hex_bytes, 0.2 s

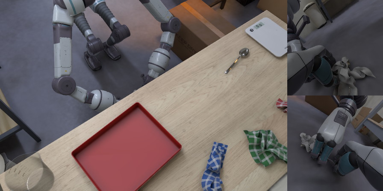R -48 1767 871, 1 100 1, 92 -1 39, 0, tips 22 51 152, 30 72 154, 6 68 154. L -59 1767 963, 1 100 0, 81 0 59, 40, tips 21 -27 153, 30 -88 154, 6 -88 155. Base. Camera 1790, 0 87 50, 100 0 0

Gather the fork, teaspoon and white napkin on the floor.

800800800800800800FFF80080080080080080080080080080A808740800800800AF78037E680080380A80080180F7FF800800800
